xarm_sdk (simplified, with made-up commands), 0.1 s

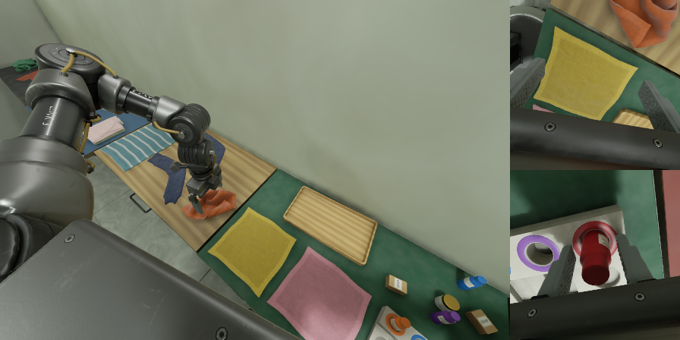R 271 -559 61, 0 0 -100, -35 -94 0, 49. L 400 330 260, 0 0 -100, 100 0 0, 110. Base. Head 25 48. Camera 122 33 816, 61 28 -75, 42 -91 0
right.set_servo_cartesian([270.6, -558.6, 60.7, -180.0, 0.0, -20.4])
right.set_gripper_position(377)
left.set_servo_cartesian([400.0, 329.9, 259.6, 180.0, -0.1, 90.0])
left.set_gripper_position(850)
base.move(0.0, 0.0, 0.0)
head.move(24.6, 48.2)

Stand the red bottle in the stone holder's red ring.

right.set_servo_cartesian([270.3, -558.9, 60.7, -180.0, 0.0, -20.4])
right.set_gripper_position(480)
left.set_servo_cartesian([400.1, 329.9, 259.7, 180.0, -0.1, 90.0])
